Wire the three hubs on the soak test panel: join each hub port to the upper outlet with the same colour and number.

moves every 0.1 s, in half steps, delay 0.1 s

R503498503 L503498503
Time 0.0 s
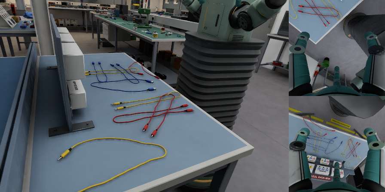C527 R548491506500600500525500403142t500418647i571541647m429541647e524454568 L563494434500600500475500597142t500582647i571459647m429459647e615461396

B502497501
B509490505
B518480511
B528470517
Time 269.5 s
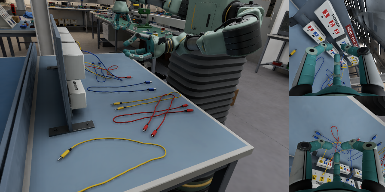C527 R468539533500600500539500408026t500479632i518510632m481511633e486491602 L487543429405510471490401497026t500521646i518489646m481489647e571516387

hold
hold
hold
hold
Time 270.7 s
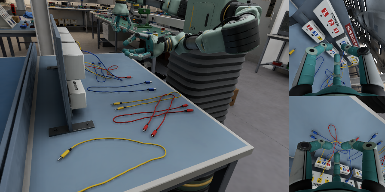C527 R470542526500600500537500407026t500479632i518510632m481511633e484492597 L486542430405510471490401497026t500521646i518489646m481489647e572516387

R541548378500510500500
R540548378500510500500
R541550378500512500500
R538560386500512500500
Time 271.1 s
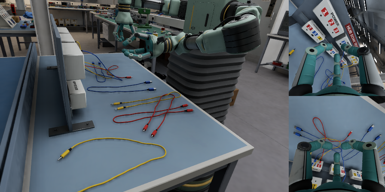C527 R477551505500600500531500405026t500479632i518510632m481511633e478497577 L486543430405510472490401497026t500521646i518489646m481489647e572516387

R535574398498510499500
R525596426497506501500
R518612453
R508612482
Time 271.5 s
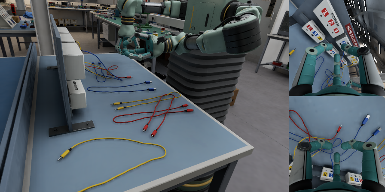C527 R482565487500600500526500403026t500479632i518510632m481511633e477507559 L486543430405510472490401497026t500521646i518489646m481489647e572516387

R504598495
R501568503
R503544503500500500500
R501520503
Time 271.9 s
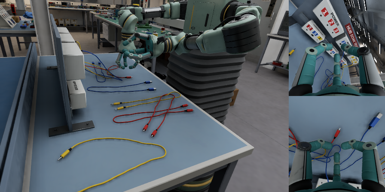C527 R483582486500600500526500403026t500479632i518510632m481511633e479519556 L486542430405510472490401497026t500521646i518489646m481489647e572516387

hold
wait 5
R501496503
R500498504
hold
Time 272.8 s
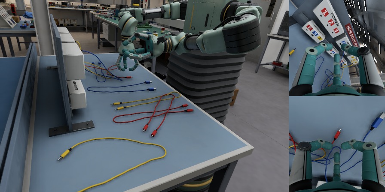C527 R483584486500600500526500403026t500479632i518510632m481511633e479521556 L486542430405510472490401497026t500521646i518489646m481489647e572516387

R501498503
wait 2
R507504503
R514514508500498500500
R527532514500494500500
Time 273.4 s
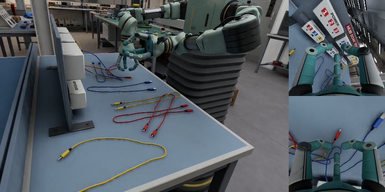C527 R483584486500600500526500403026t500479632i518510632m481511633e479521556 L486542430405510472490401497026t500521646i518489646m481489647e572516387

R534544517500492500500
R532546516
R521540511500496500500
R510528507
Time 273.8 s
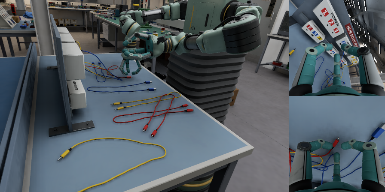C527 R488591488500600500529500404026t500479632i518510632m481511633e480526558 L486542430405510472490401497026t500521646i518489646m481489647e572516387

R506522502
R502512501
R500508500
hold
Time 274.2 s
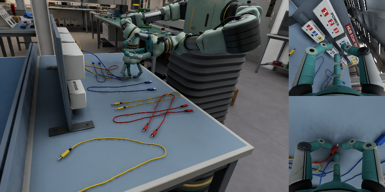C527 R489596489500600500530500405026t500479632i518510632m481511633e480529558 L486542430405510472490401497026t500521646i518489646m481489647e572516387

R501500503
hold
hold
Rt500504500i496498500m504498500
R502500501
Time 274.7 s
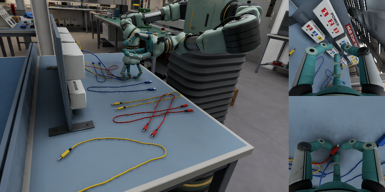C527 R489596489500600500530500405026t500479632i518510632m481511633e481529558 L486542430405510472490401497026t500521646i518489646m481489647e572516387

Rt500504500i496498500m504498500
Rt500504500i496498500m504497500
Ri496498500m504497500
Rt500499500i496497500m502499500
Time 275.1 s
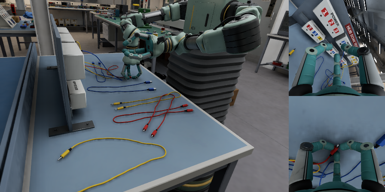C527 R489597489500600500530500405016t500484632i513508632m486508633e481529558 L486542430405510472490401497026t500521646i518489646m481489647e572516387

Ri496497500m499500500
Ri496497500
Ri496497500
Rt500502499i498499498m503498498
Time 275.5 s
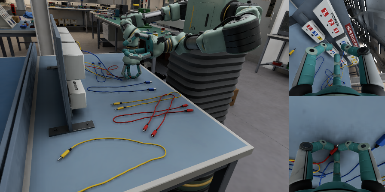C527 R489597489500600500530500405013t500483632i509505633m486508633e481529558 L486542430405510472490401497026t500521646i518489646m481489647e572516387

R501498503t500505498i496498496m507496496
Rt500508496i493496494m510494494
Ri493495494
Rt500508496i494494495
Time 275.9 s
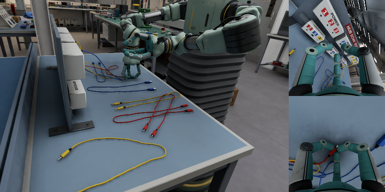C527 R489597489500600500530500405007t500484632i506505631m490506631e481529558 L486543430405510472490401497026t500521646i518489646m481489647e572516387

Rm506495496
hold
R502492501i495493496
R502484501
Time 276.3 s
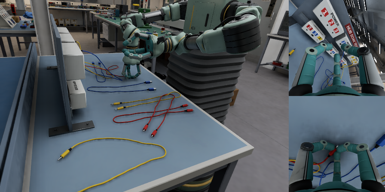C527 R489597489500600500530500405006t500485632i505505631m491506631e481529558 L486542430405510472490401497026t500521646i518489646m481489647e572516387

R502466501
R501444503
R501410503
R499382502
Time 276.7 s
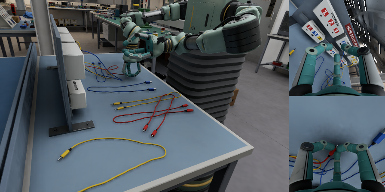C527 R489592489500600500530500405005t500485632i505505631m491506631e480527558 L486543430405510472490401497026t500521646i518489646m481489647e572516387

R489370495500494500500t500508495i496493495m505494495
R480378491499484502500
R476412490499456502500
R478442491500428504500
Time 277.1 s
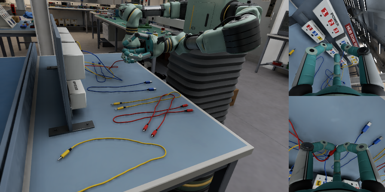C527 R487572488500600500533500406005t500485632i505505631m491506631e478513558 L486542430405510472490401497026t500521646i518489646m481489647e572516387

R480466491500406504500t500507496i499494498m502495498
R480472491501398507500m502495497
R477474488501398507500t500508494i498493497m503495496
R475476487502398510500t500509494i497492496m505494495
